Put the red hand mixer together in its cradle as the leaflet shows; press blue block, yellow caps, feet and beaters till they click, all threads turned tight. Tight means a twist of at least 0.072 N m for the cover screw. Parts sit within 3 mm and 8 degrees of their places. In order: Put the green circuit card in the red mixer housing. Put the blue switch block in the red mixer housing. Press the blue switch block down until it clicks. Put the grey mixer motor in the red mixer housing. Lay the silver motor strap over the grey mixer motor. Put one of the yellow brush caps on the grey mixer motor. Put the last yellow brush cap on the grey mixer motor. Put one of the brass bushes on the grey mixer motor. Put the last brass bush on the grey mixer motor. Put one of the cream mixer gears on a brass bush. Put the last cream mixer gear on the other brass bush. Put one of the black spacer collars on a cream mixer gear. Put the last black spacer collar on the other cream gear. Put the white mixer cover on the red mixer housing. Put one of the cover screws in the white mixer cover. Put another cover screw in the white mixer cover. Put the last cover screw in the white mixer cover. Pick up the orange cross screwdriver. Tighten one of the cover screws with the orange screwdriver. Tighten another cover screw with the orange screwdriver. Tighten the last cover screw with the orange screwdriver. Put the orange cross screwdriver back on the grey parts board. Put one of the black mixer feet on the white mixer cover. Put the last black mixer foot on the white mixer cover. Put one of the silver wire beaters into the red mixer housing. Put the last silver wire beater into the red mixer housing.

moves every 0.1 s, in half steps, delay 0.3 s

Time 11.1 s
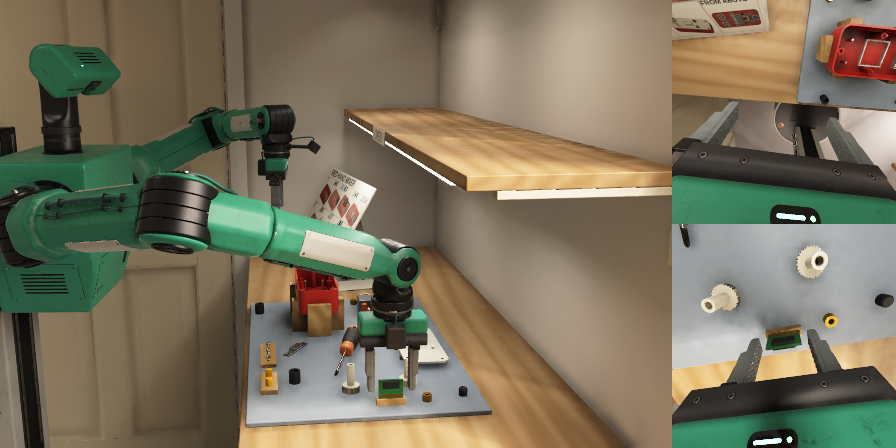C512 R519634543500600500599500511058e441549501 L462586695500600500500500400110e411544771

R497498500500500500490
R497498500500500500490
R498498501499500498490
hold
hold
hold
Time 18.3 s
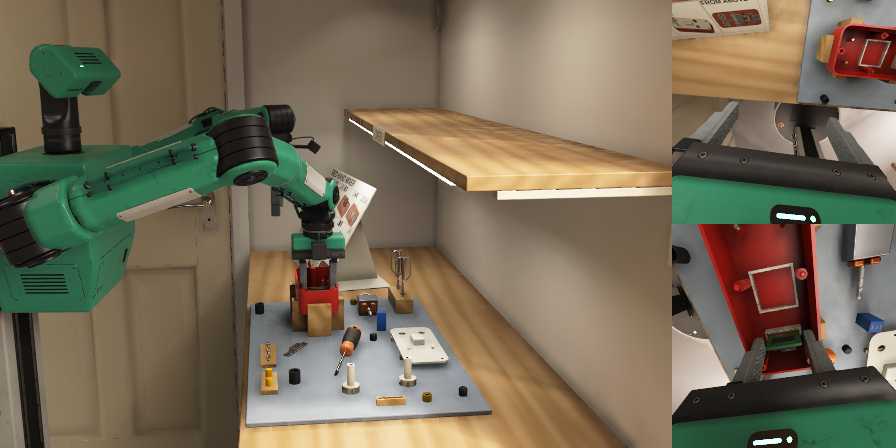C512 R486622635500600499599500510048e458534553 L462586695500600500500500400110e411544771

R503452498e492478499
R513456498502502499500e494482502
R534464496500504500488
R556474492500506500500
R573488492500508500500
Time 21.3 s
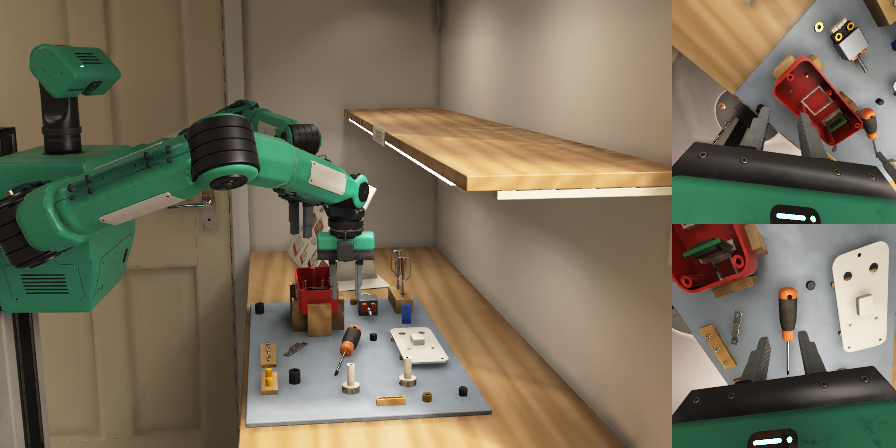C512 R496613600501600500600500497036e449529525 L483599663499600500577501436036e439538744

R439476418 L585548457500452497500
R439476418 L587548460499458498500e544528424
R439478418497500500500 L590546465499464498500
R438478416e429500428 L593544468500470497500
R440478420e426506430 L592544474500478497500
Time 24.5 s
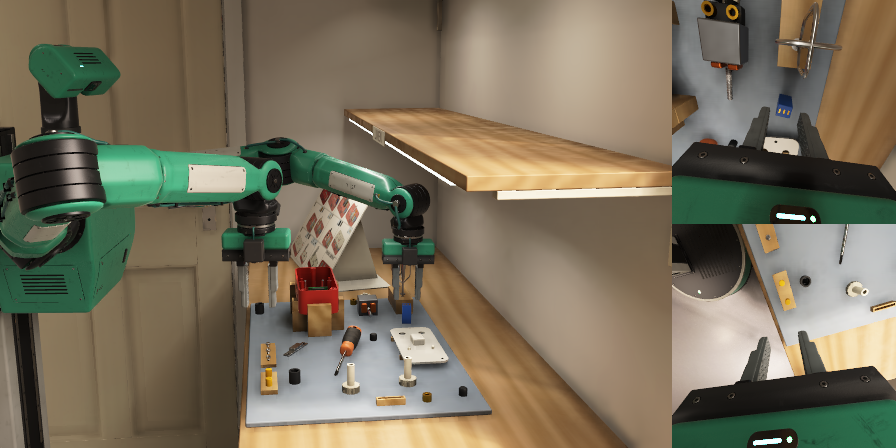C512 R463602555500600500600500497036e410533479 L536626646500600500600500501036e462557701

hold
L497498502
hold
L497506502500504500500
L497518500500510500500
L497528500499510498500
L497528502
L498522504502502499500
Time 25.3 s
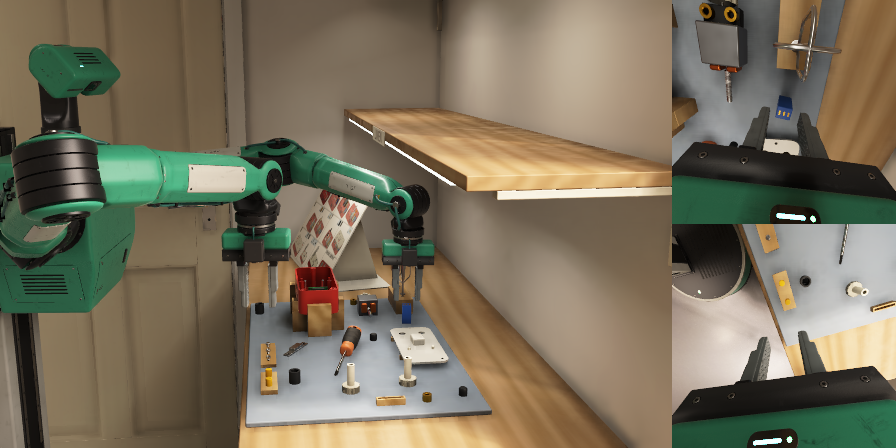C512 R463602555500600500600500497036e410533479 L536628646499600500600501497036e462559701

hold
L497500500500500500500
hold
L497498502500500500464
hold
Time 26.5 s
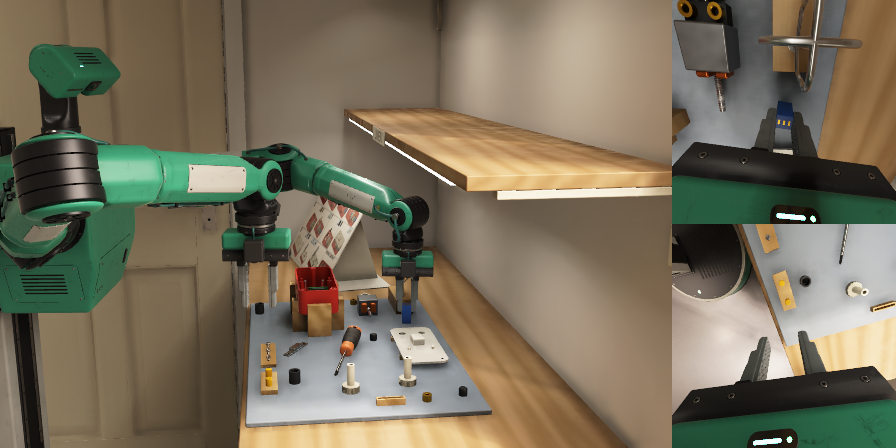C512 R463602555500600500600500497036e410533479 L536633646500600501600500495019e462561700

L438446448500496500500
L429444442500494500500
L422446443498494501500e493456497
L417450446498494501500
L411452451498492501500
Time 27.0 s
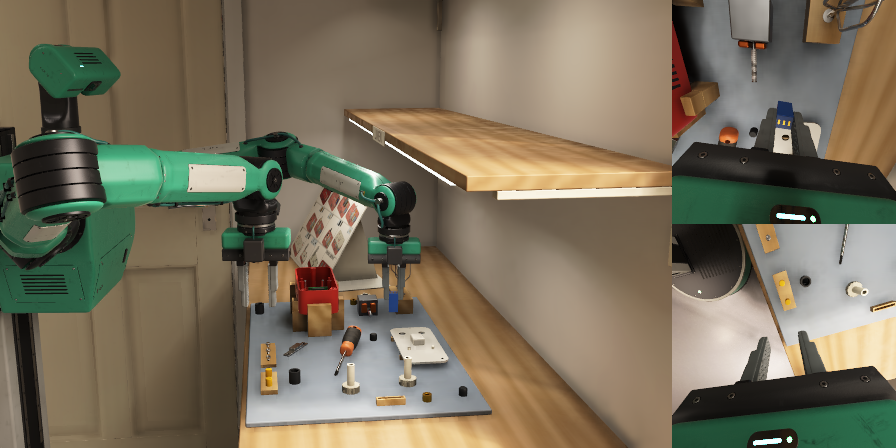C512 R463602555500600500600500497036e410533479 L524621635501600501600499498019e461551702

L408454460500490503500
L406454469501490502500
L414462486500492500500
L426474506498494501500
L445486529498494501500e485480538
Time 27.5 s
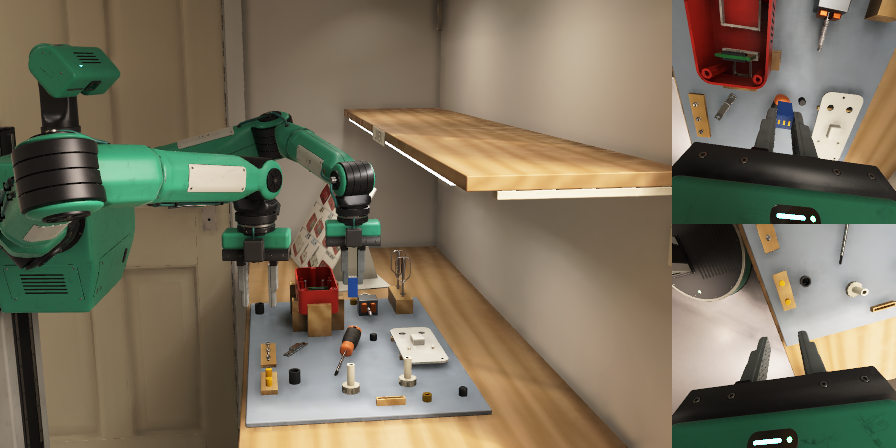C512 R463602555500600500600500497036e410533479 L501608622501600501600499505019e458539703

L462496547
L478504548
L489510540
L496508522501500502500
hold
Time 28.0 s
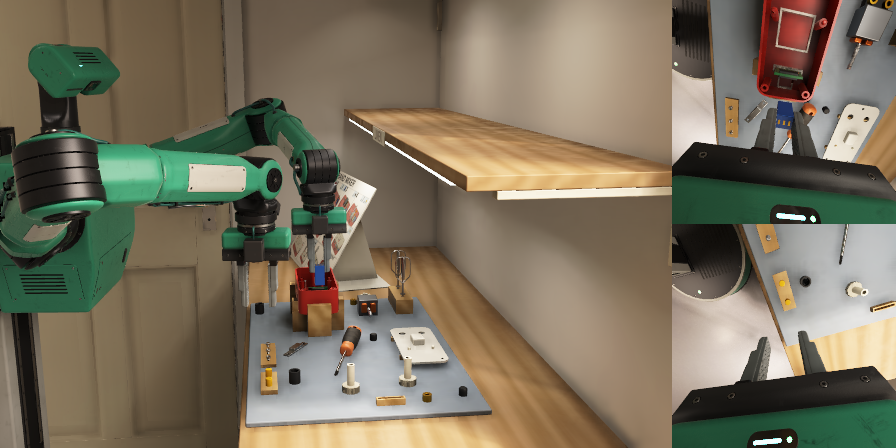C512 R463601555500600500600500497036e410533479 L488605629501600500600499509019e454534714

hold
hold
L498518504
L498540504
L500552503500502500500
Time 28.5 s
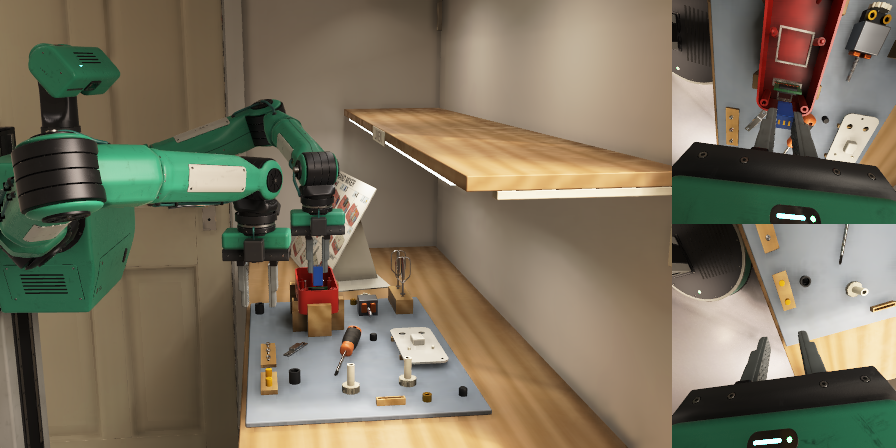C512 R463602555500600500600500497036e410533479 L487607631500600500600500509019e453535716

L500548503
L497528502
hold
hold
hold
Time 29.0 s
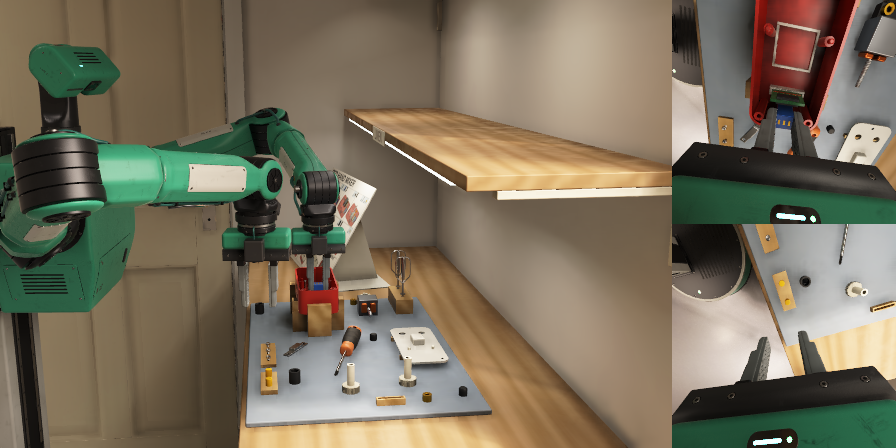C512 R463602555500600500600500497036e410533479 L488618632500600501600500508019e455541716

hold
L498502501
L498504501
L497504502
L498502504
L498502504
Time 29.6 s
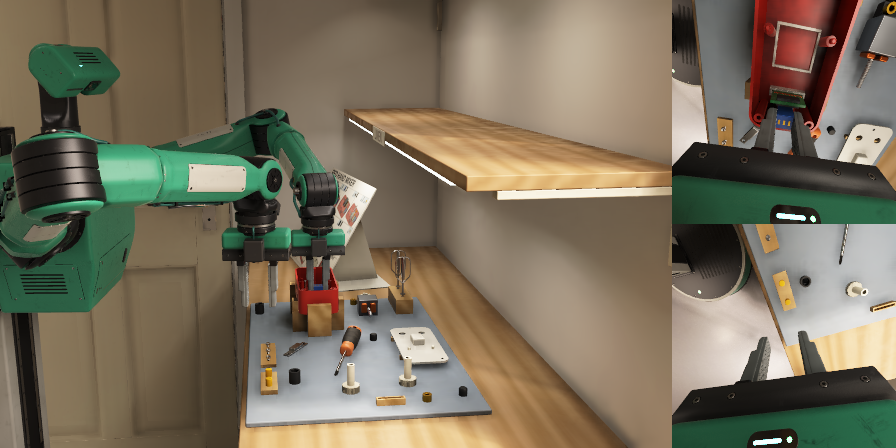C512 R463602555500600500600500497036e410533479 L488618632500600501600500508019e455541716

L498504504
L497506502
L497508502
L497514502
L497518502
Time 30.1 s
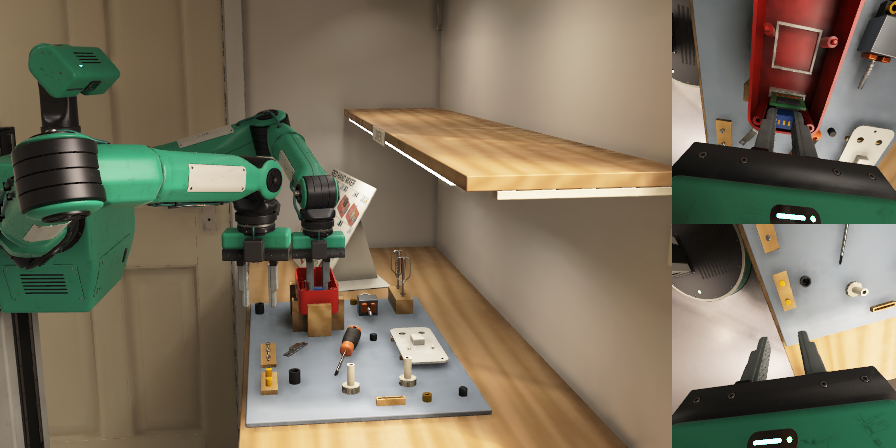C512 R463602555500600500600500497036e410533479 L488619632500600500600500508019e455542716

L497522502
L497526502
L500500503500500500500
hold
L498500501
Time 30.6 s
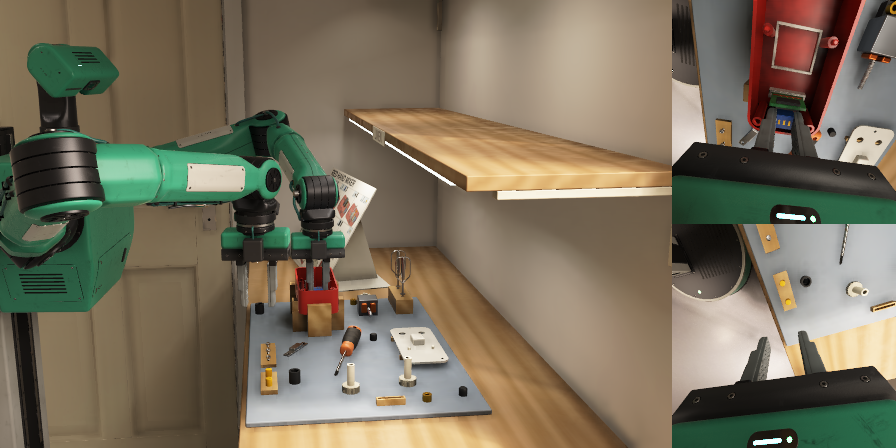C512 R462601555500600500600500497036e410533479 L488619632500600500600500509019e456542716

hold
hold
L497496502
hold
L497496502
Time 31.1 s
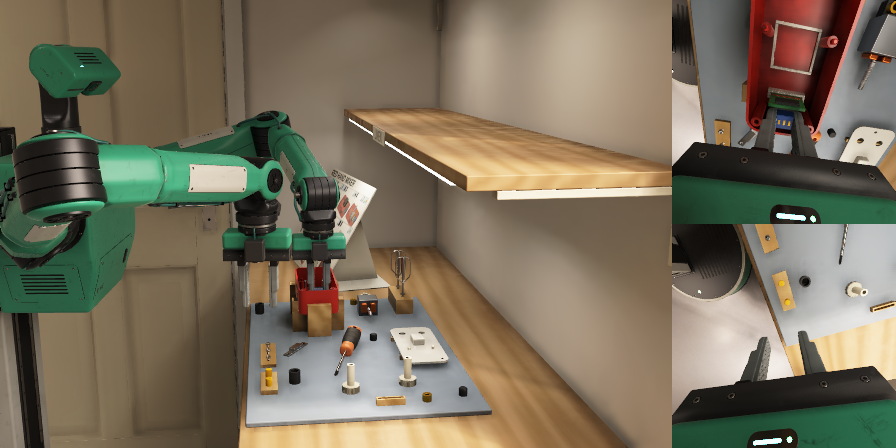C512 R463601555500600500600500497036e410533479 L488619632500600500600500509019e455542716

L497494502500498500500
L497496502
L497500502
L497504502
L497506502
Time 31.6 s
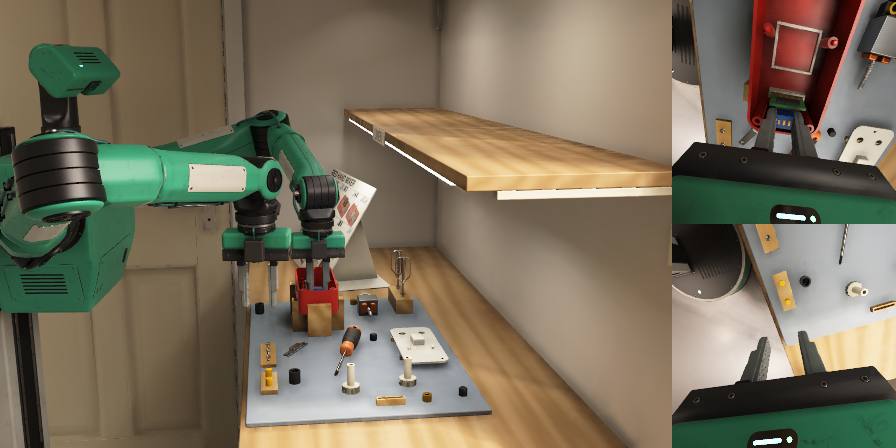C512 R463602555500600500600500497036e410533479 L488619632500600501600500509019e455542716

L497508502
L497512502
L497516502
L497520502
L497524502
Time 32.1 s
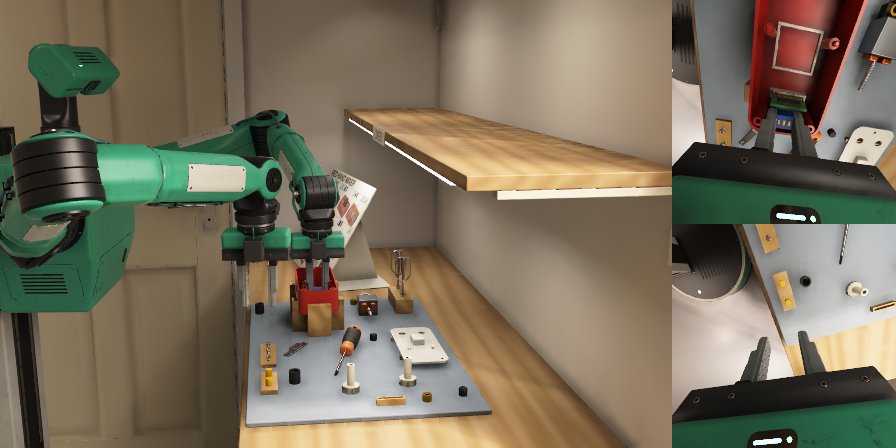C512 R462601555500600500600500497036e410533479 L487619632500600500600499509019e455542716

L500500503
hold
L498500501
hold
hold
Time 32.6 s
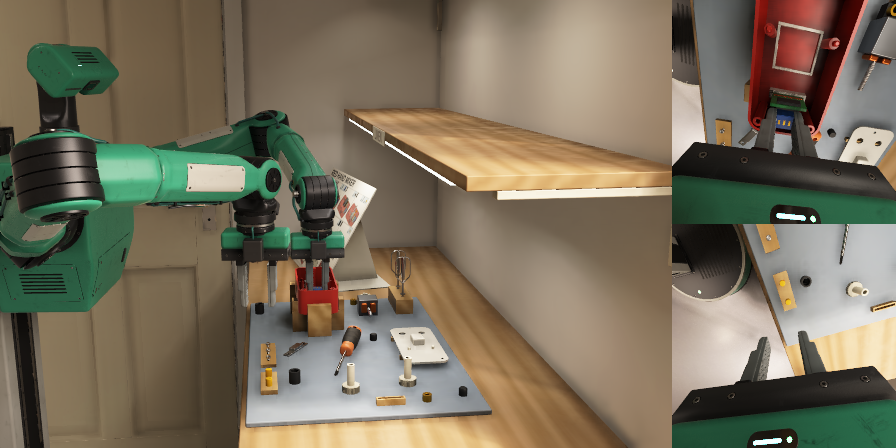C512 R463602555500600500600500497036e410533479 L488619632500600501600500509019e455542716

hold
hold
L497498502
L495496503
hold
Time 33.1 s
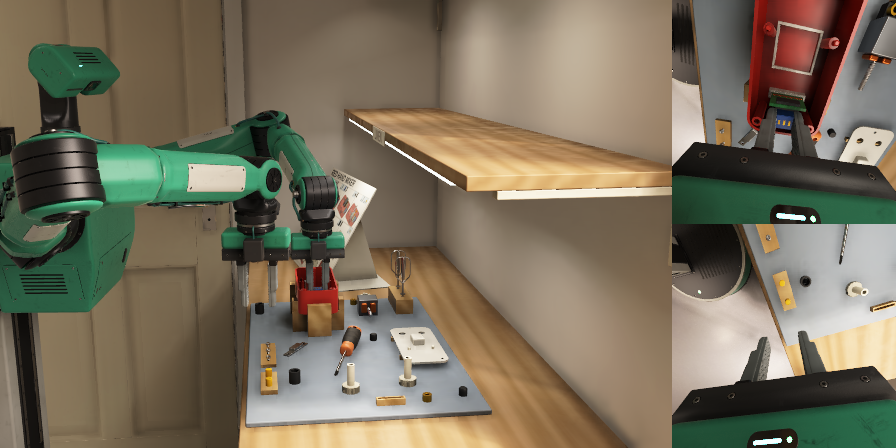C512 R463602555500600500600500497036e410533479 L487619632500600501600500509019e455542716

hold
L497500502
L498504501
L498508501
L498512501
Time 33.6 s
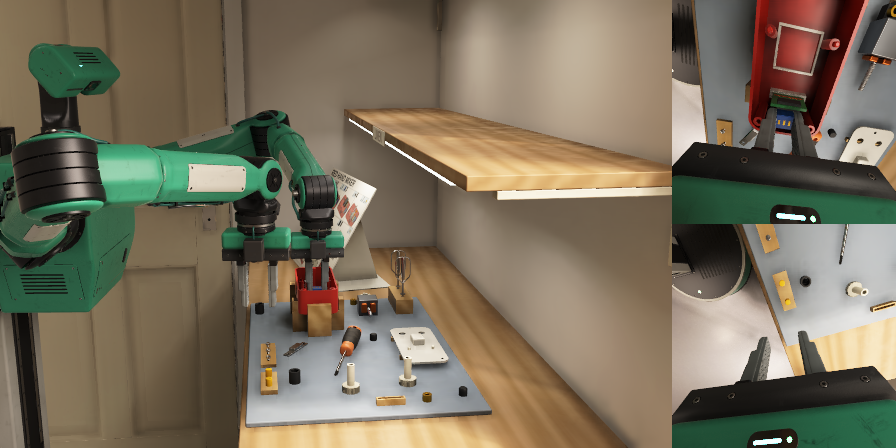C512 R463601555500600500600500497036e410533479 L487619632500600501600500509019e455542716

L500516503
L500520503
L500524503
L500526503
L500500503
hold
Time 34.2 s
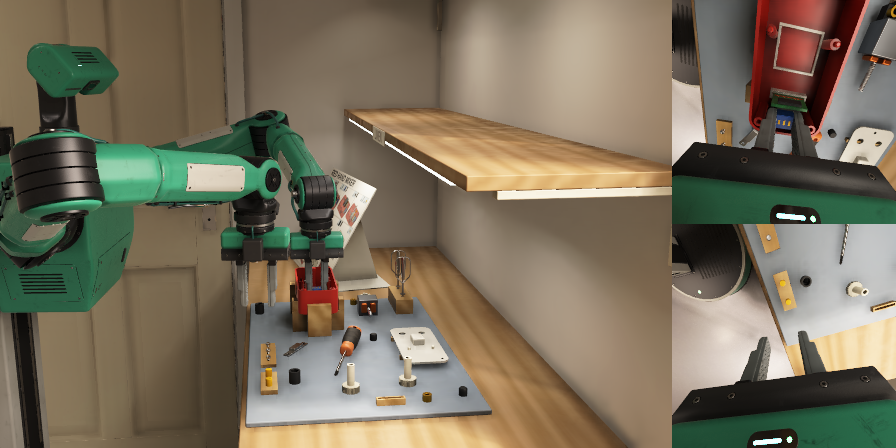C512 R462601555500600500600500497036e410533479 L487619632501600501600499509019e456542716

hold
hold
hold
hold
L498502501
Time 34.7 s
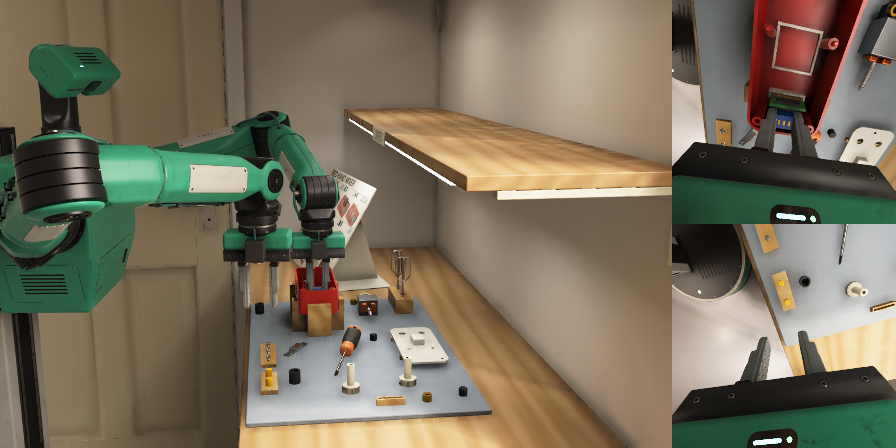C512 R463602555500600500600500497036e410533479 L487619632500600501600500509019e455542716

L500504503
hold
hold
L498504504
L497504502
hold
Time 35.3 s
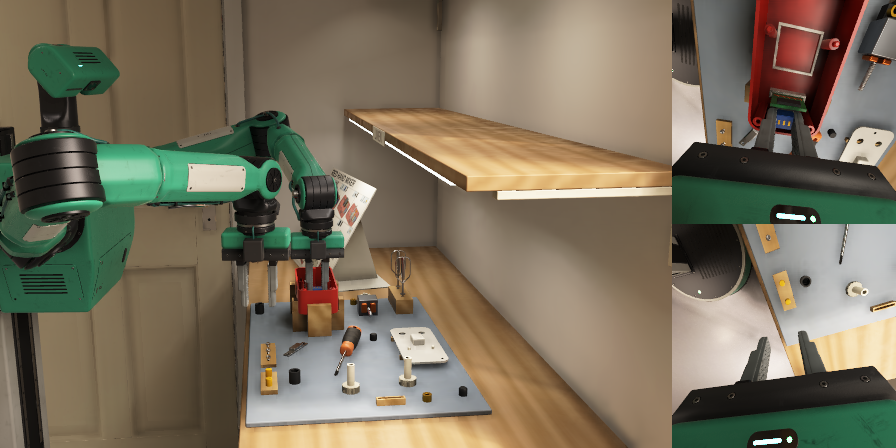C512 R463602555500600500600500497036e410533479 L487619632500600500600500509019e455542716

L496504501
L497504500
hold
L498504501
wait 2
L497506502
L497510502498502501500
L497516502
L498520501
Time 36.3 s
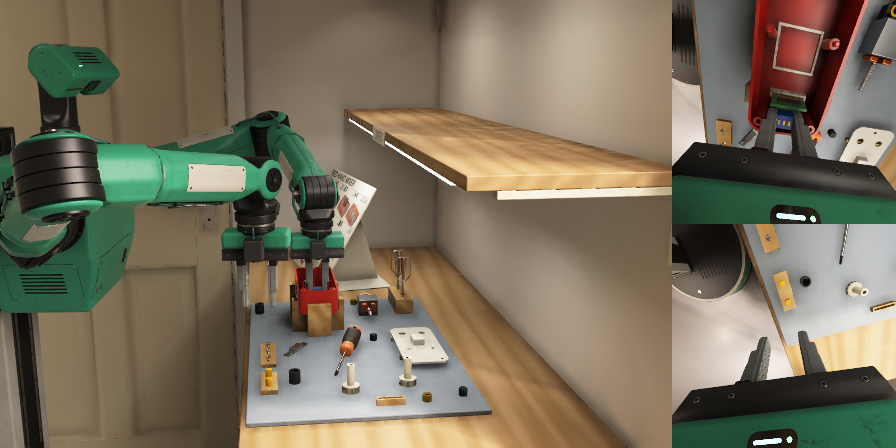C512 R463601555500600500600500497036e410533479 L487619632500600501600500509019e455542716

L498524501
L498530501
L498532501
L500500503500500500500
hold
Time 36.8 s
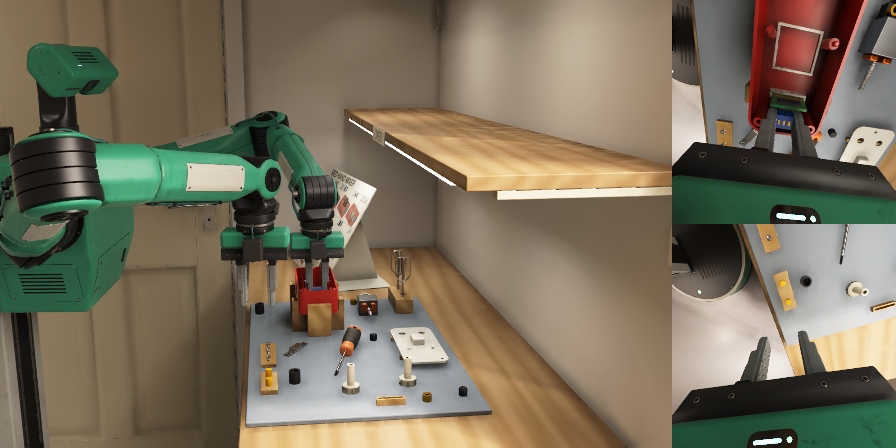C512 R462601555500600500600500497036e410533479 L487619632500600500600500509019e456543716

hold
hold
hold
hold
hold
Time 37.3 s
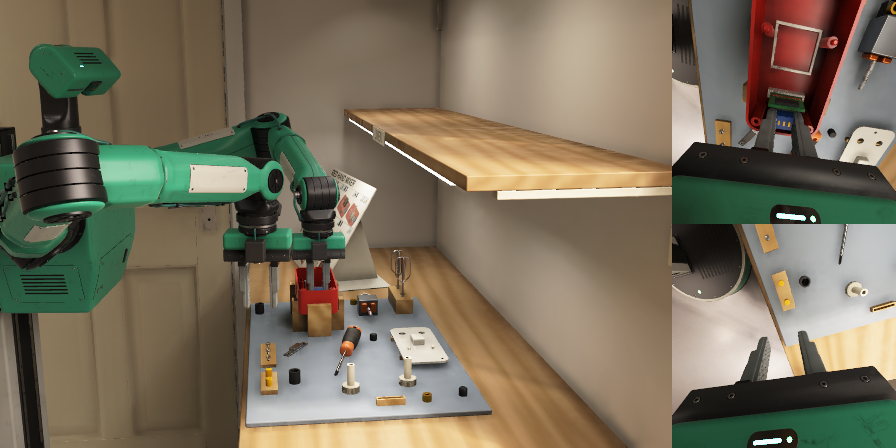C512 R463602555500600500600500497036e410533479 L488620632500600500600500509019e456543717

hold
L496496501
L497494500
hold
L498498501
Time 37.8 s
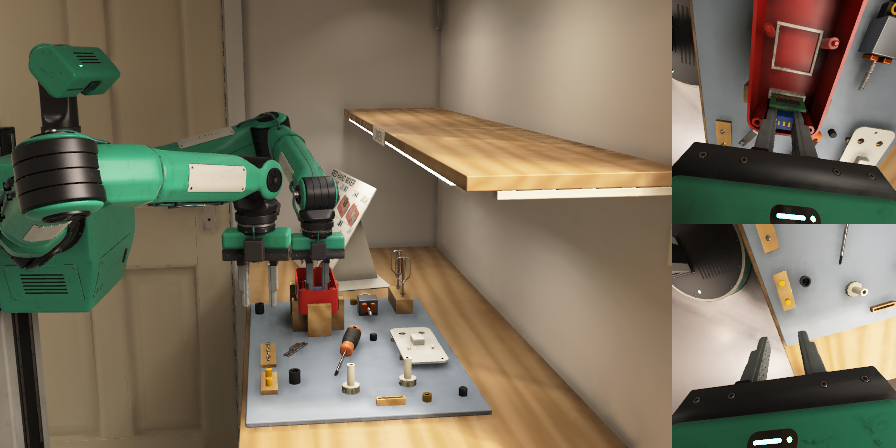C512 R463602555500600500600500497036e410533479 L487620632500600500600500509019e455543717

L498504501
L498506501
L497508502
L497510502
L497514502
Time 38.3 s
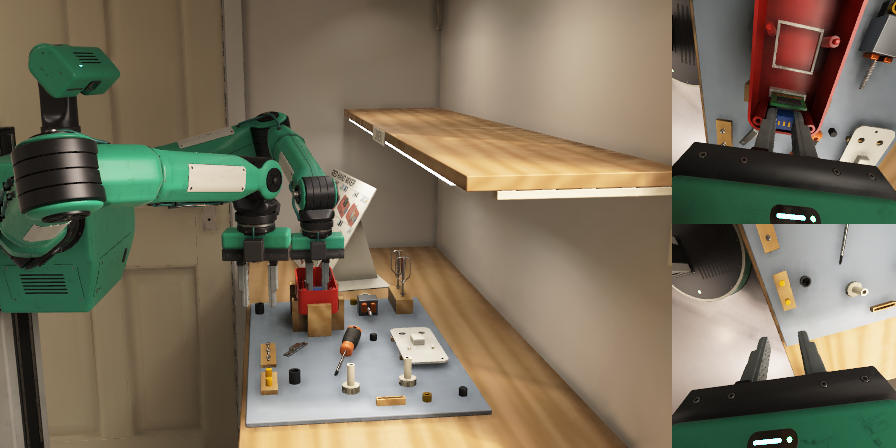C512 R463601555500600500600500497036e410533479 L487620632500600500600500509019e456543716

L497518502
L497522502
L497524502
L500500503
hold
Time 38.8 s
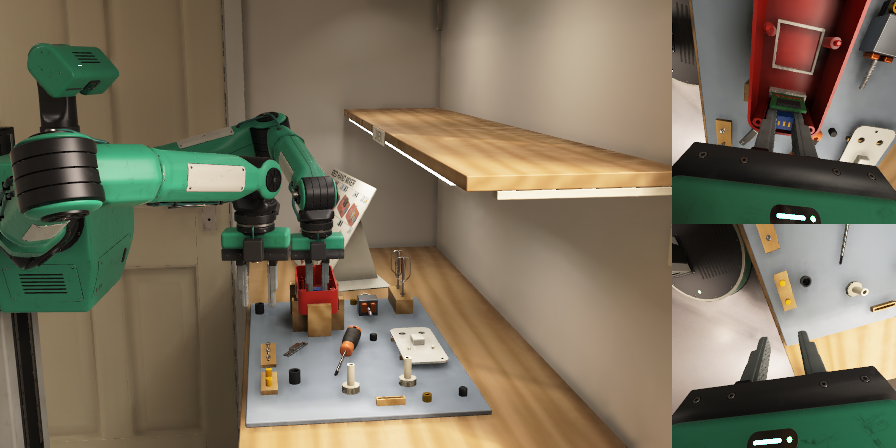C512 R462601555500600500600500497036e410533479 L487620632501600500600499509019e456543716

hold
L494498502
hold
hold
hold
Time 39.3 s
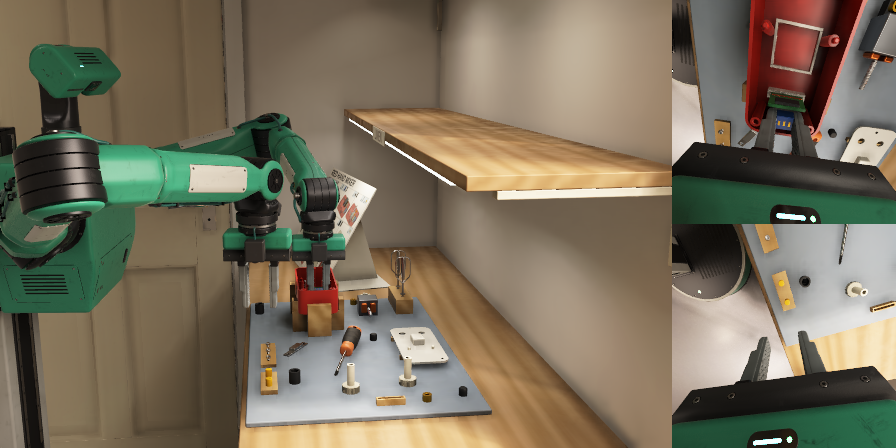C512 R463602555500600500600500497036e410533479 L487620632500600500600500509019e456543716

hold
hold
L497498502
L496496505498498501500
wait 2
L498500504
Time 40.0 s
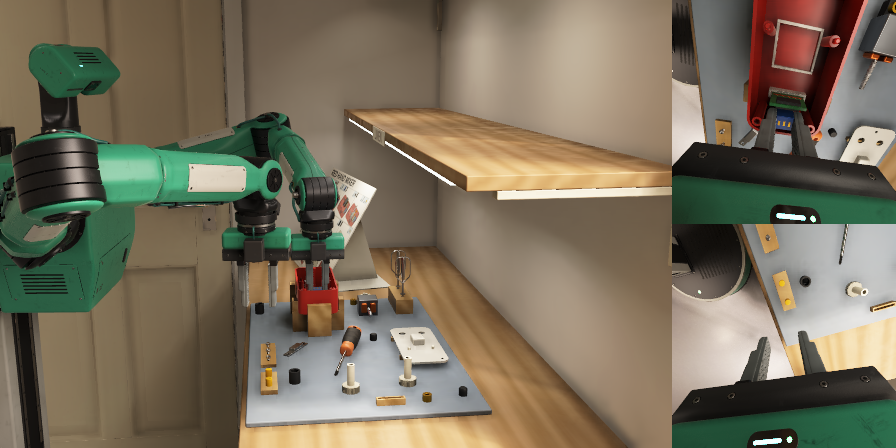C512 R463602555500600500600500497036e410533479 L487620632501600500600499509019e456543717

L500504503
L498508501
L498510501
L498514501
L498518501
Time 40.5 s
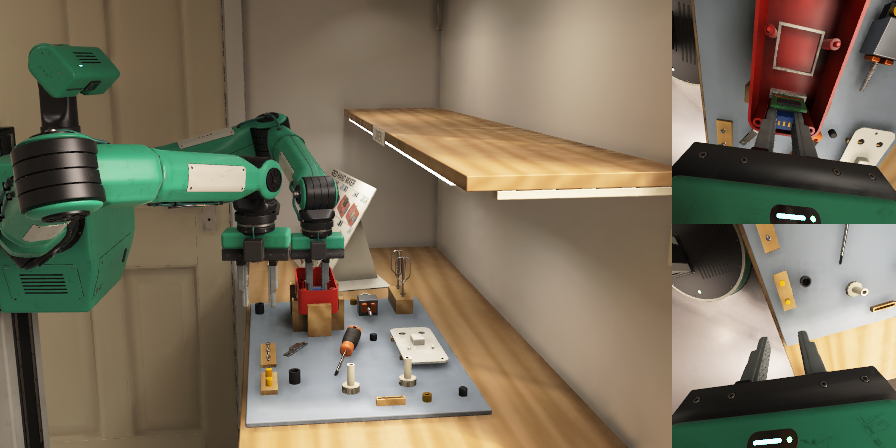C512 R462601555500600500600500497036e410533479 L487620632500600500600500509019e456543717

L498522501
L498526504
L501500502
L500500503
hold
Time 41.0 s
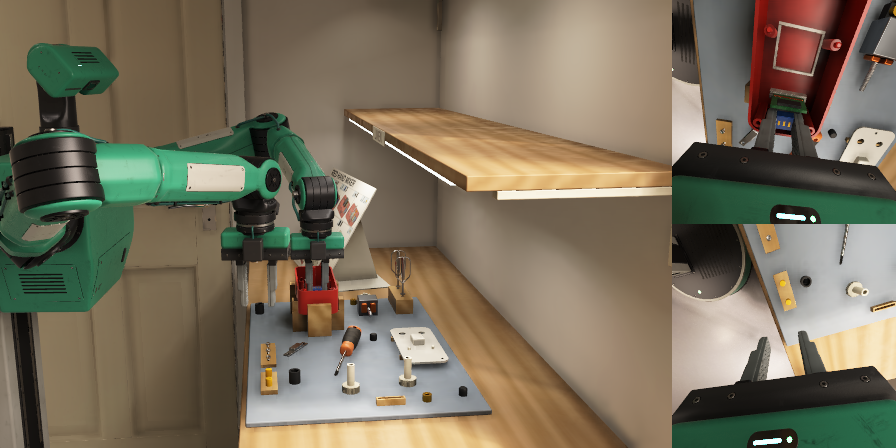C512 R462601555500600500600500497036e410533479 L487620632500600500600500510019e456544717

hold
hold
hold
L498502501
L500502503
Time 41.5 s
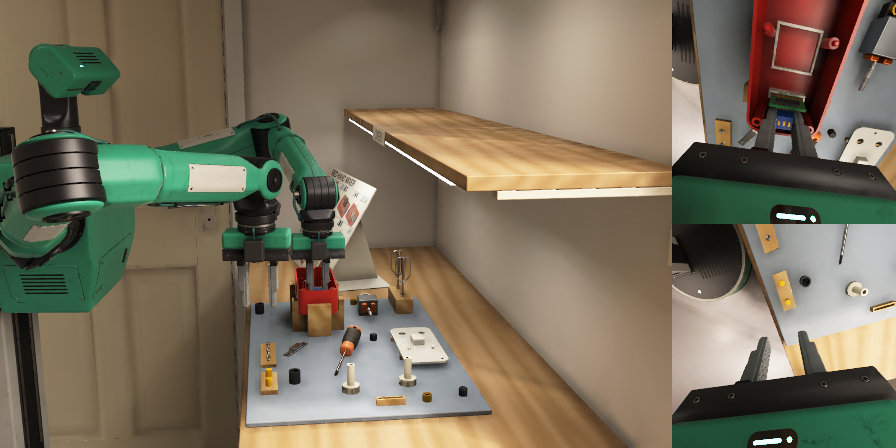C512 R463601555500600500600500497036e410533479 L487620632500600500600500509019e456544717

L498504504
hold
L496504505
L493504505
L494504502
L494504499501500502500
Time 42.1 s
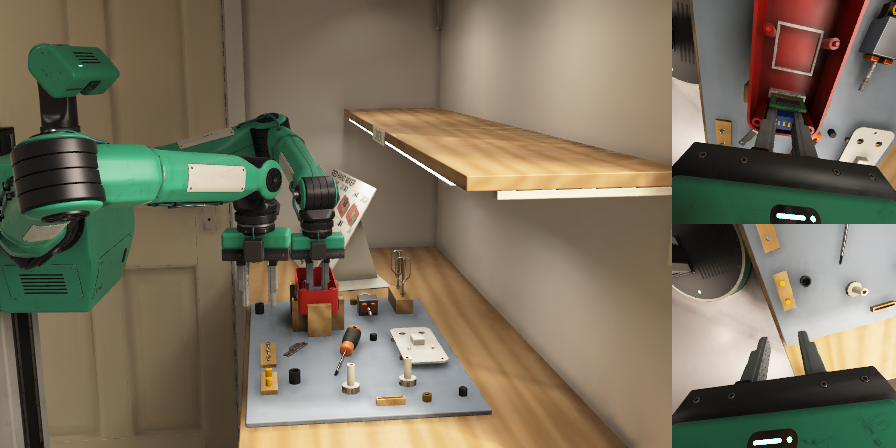C512 R463602555500600500600500497036e410533479 L487620632500600499600500509019e455544717

hold
L497504500
hold
L497502502
hold
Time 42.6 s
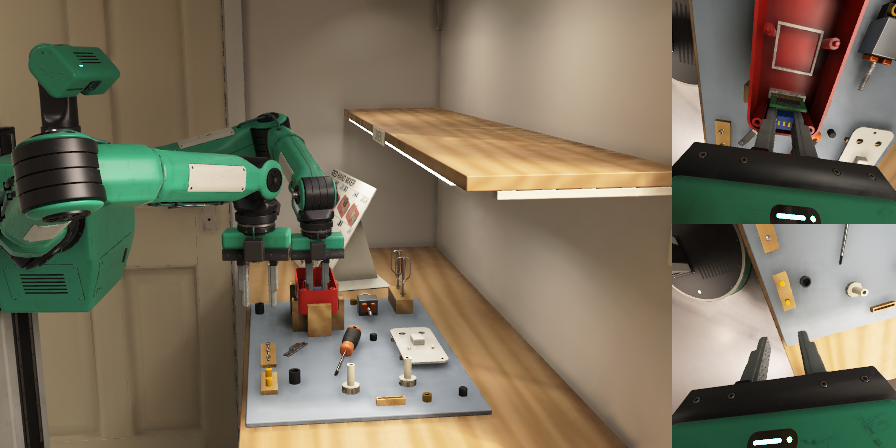C512 R463602555500600500600500497036e410533479 L487620632501600500600499510019e456543717

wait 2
L497506502
L497510502
L497514502
L497518502
L497522502
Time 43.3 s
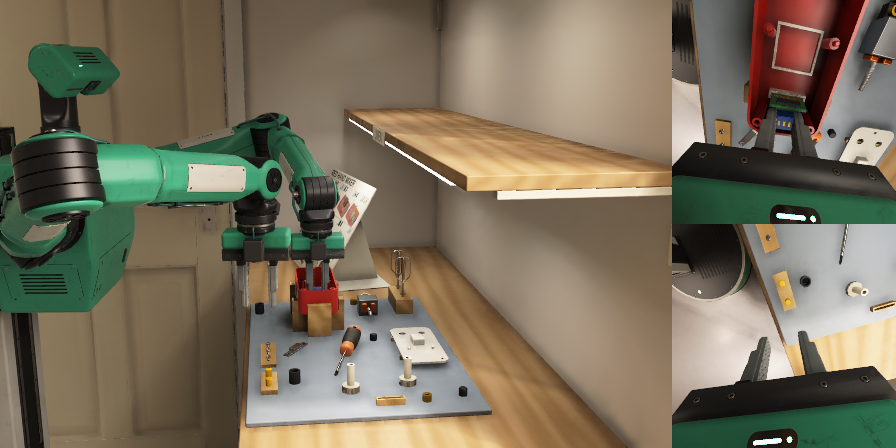C512 R462601555500600500600500497036e410533479 L487620632501600500600499509019e456544717

L497526502
L497528502
hold
hold
hold
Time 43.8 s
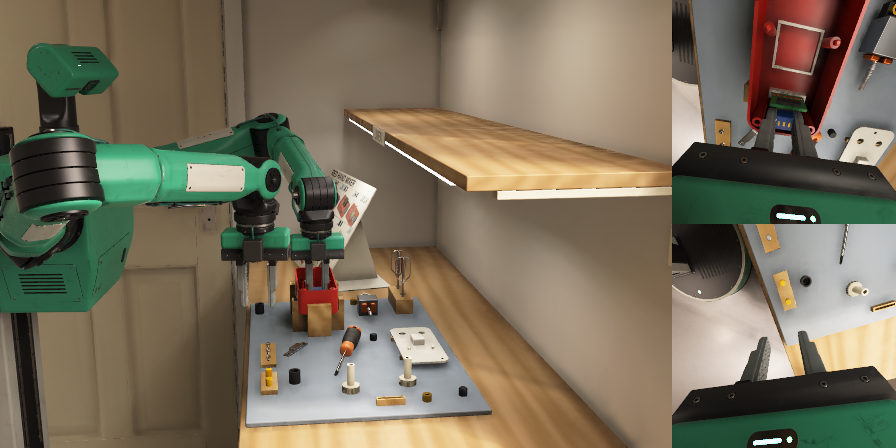C512 R462601555500600500600500497036e410533479 L487620632501600500600499509019e456544717

hold
L496522508
L496520508
hold
L496518508
L496512508
L496504508
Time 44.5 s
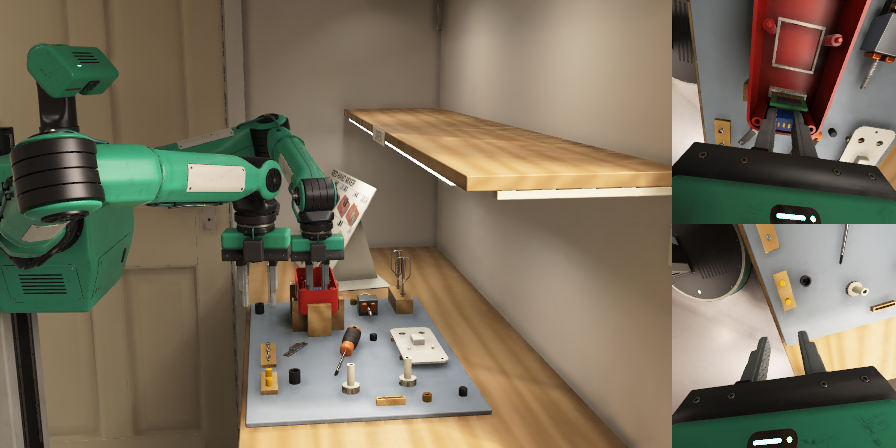C512 R462602555500600500600500497036e410533480 L487620631501600499600499509019e456544717

hold
hold
hold
hold
L496500505
L497496502
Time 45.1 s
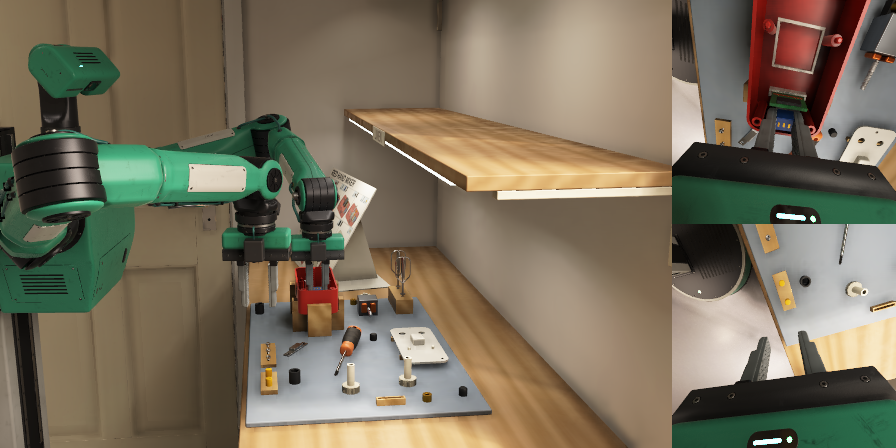C512 R463601555500600500600500497036e410533479 L487620632501600499600499509019e456544717

L497490502
L496484501
L497476500
L498468501
L500464503
L500464503
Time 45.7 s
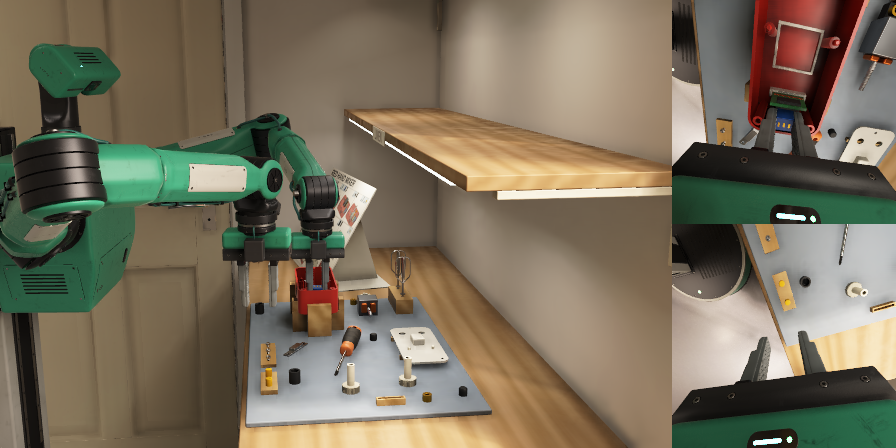C512 R463601555500600500600500497036e410533479 L487618632500600500600500510019e455543717

L498466501
L498468501
L498478501
hold
hold
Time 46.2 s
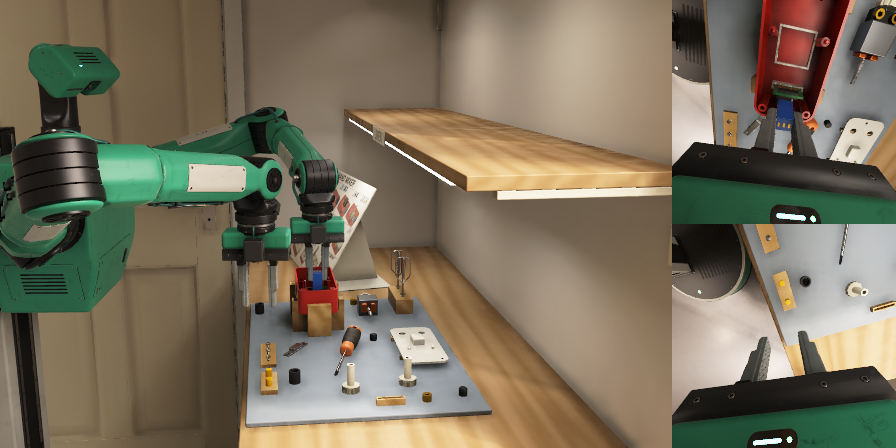C512 R463601555500600500600500497036e410533479 L487609632500600500600500509019e454539717

hold
hold
L497502502494500499500
L498504504490500500500
L498504504487500499500e495508521
L500504503486500498500
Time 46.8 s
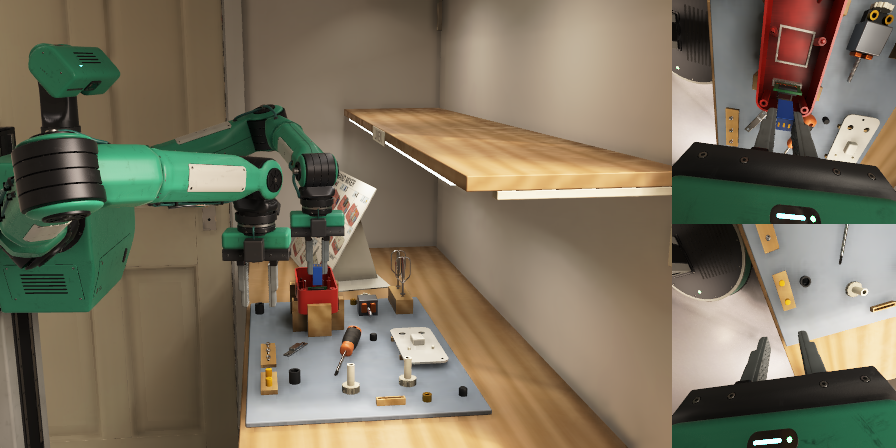C512 R463602555500600500600500497036e410533479 L487608631500600500600500509019e454539718

L500504503486500498500
L500506503489500498500
L498514501493500500500
L498522501
L498526501
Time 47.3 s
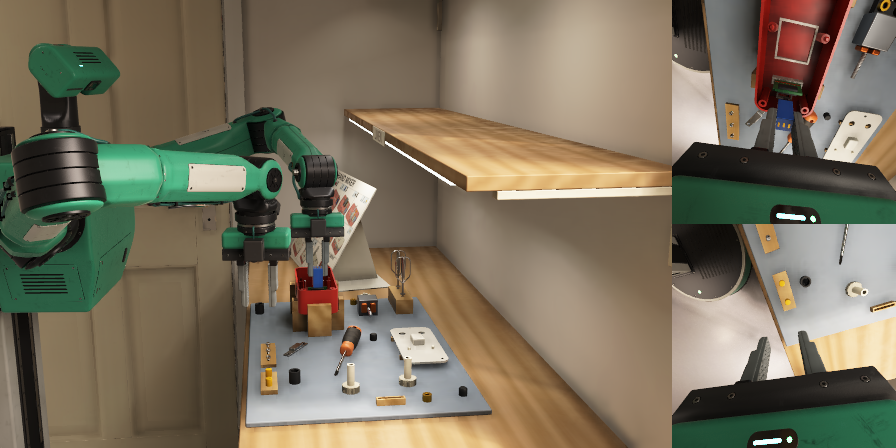C512 R463602555500600500600500497036e410533479 L488609632501599488600500509019e452542724

L497526502
L497526502
L497526502
L498516501
hold
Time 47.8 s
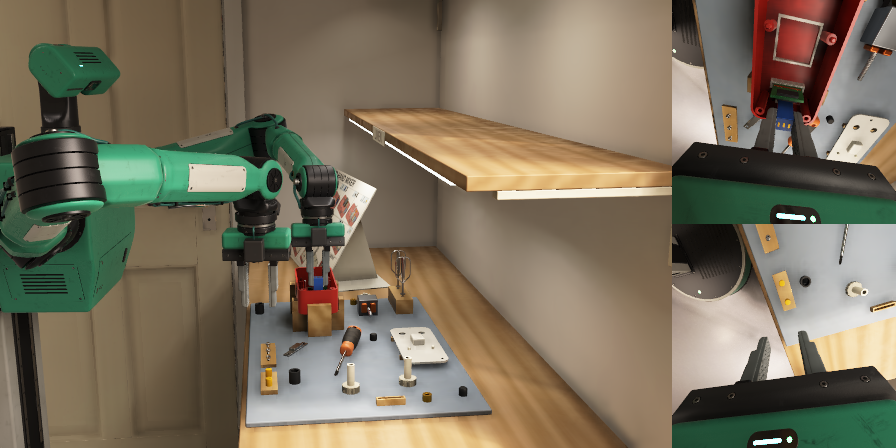C512 R463602555500600500600500497036e410533479 L488616632501599486600500509019e453546725

hold
hold
hold
L498500501500498500500
L500504500
L498504501
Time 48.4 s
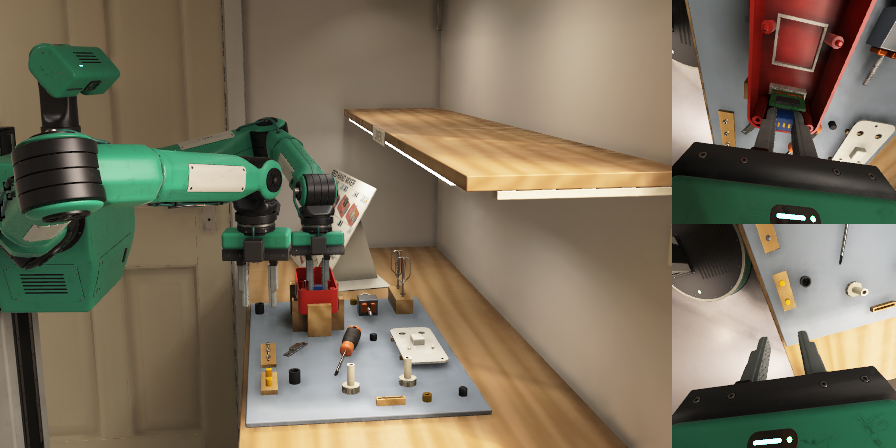C512 R463602555500600500600500497036e410533479 L488619632501599486600500510019e454547725

L497504502
hold
L498504504
L500506503
L498506501
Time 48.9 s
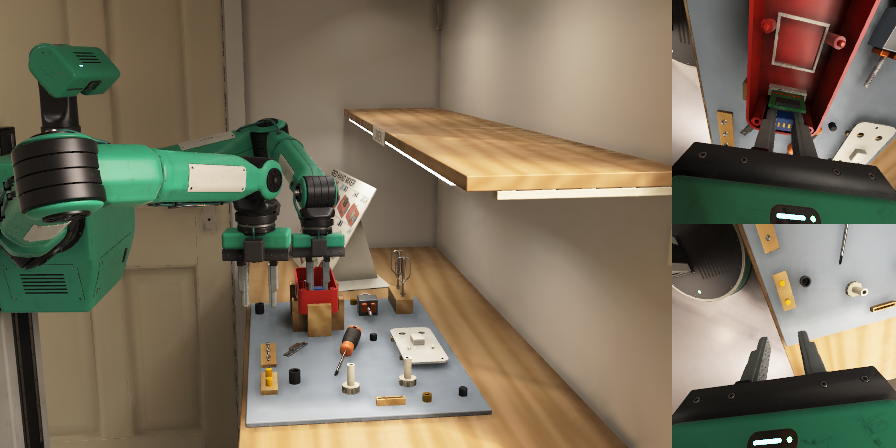C512 R463602555500600500600500497036e410533479 L488620632501599486599500510019e454547724

L498506501
L497504502
L498498501
hold
hold
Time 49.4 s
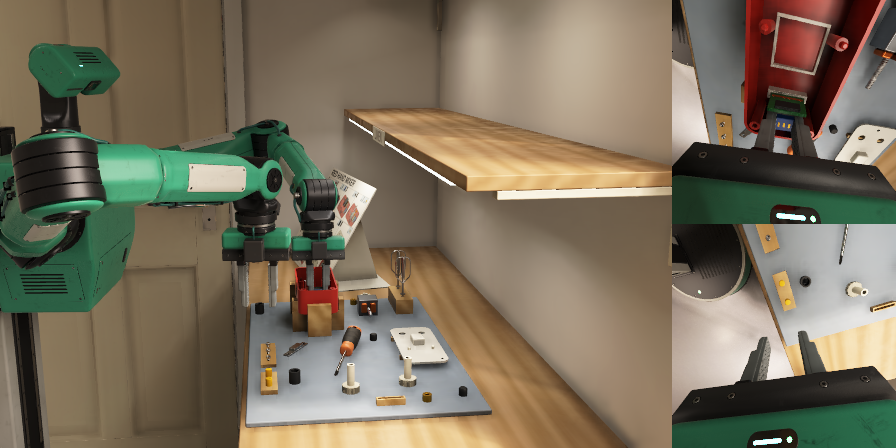C512 R463601555500600500600500497036e410533479 L488622632501599486599500510019e454548724

L497498502
hold
hold
L498504501
L498508501
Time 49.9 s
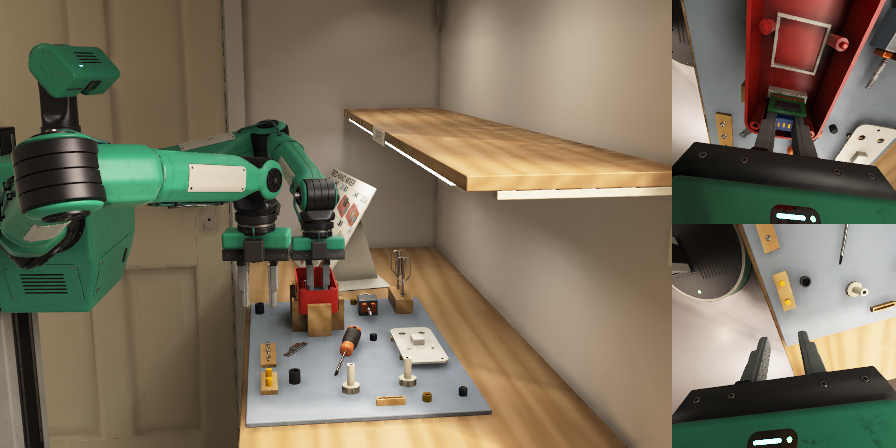C512 R463602555500600500600500497036e410533479 L488621632501599486599500510019e454548724

L498514501
L498518501
L498518501500500500500
L498514501
L498508501
L498500501
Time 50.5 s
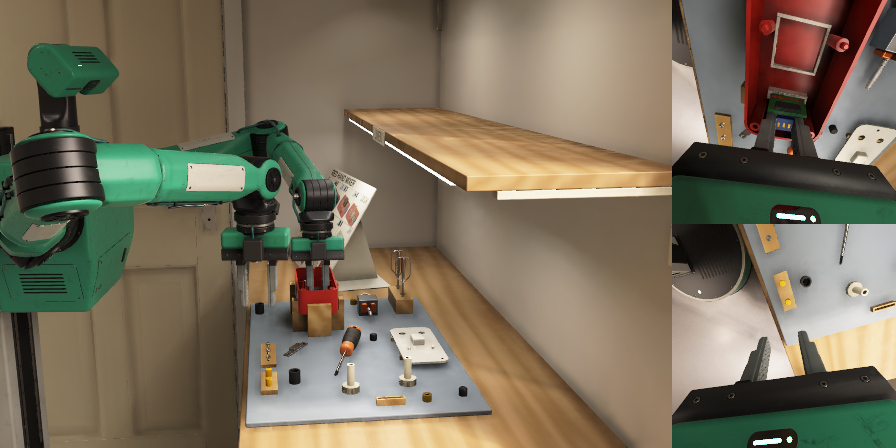C512 R462601555500600500600500497036e410533479 L488622632502599486599499510019e454549724

hold
L497500502
hold
hold
L497500502498500501510
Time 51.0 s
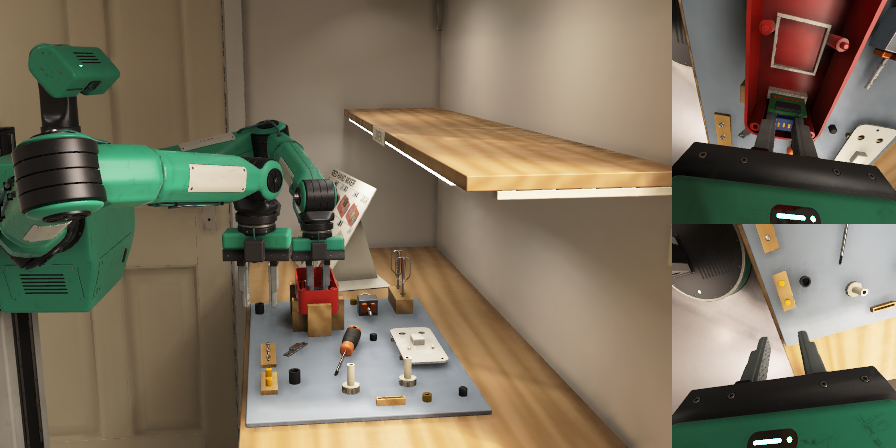C512 R463602555500600500600500497036e410533479 L488622632502599486599499510019e454548724

L497500502498500501507
L498494501
L498472501
L500450503
L507448513503500500500
